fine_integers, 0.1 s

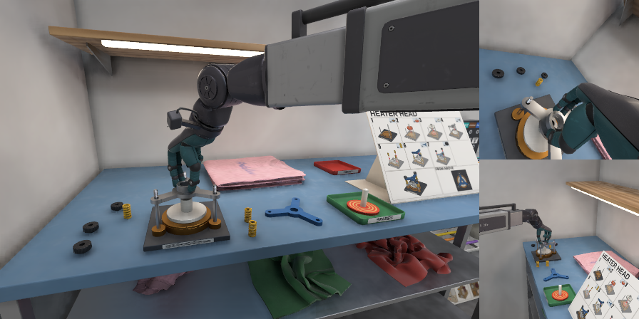R 540 452 109, 0 0 -100, 82 57 0, 32, tips 15 22 122, 24 69 123, 6 70 123, -8 29 71, -16 30 61. Base. Camera 68 422 291, 95 -18 -26, -18 -98 2
54048,45204,10887,-14611,-27786,-22,3219,1509,2222,12182,2395,6867,12294,576,7016,12301,-845,2894,7055,-1638,2995,6064,0,0,0

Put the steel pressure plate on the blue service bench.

54089,45114,13451,-14608,-27782,-8,1741,1619,3987,11694,2225,5864,12030,556,6006,11957,-845,2794,6655,-1559,3060,5929,11,4,0
